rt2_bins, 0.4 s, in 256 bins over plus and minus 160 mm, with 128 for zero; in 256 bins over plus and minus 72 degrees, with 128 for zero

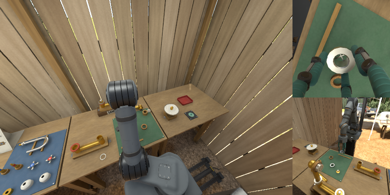R 429 77 120, 8 1 -100, 39 92 4, 55. Base. Camera 17 134 812, 69 -31 -66, -41 -91 0

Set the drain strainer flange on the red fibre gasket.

0 139 180 181 121 106 185 159 128 128 128
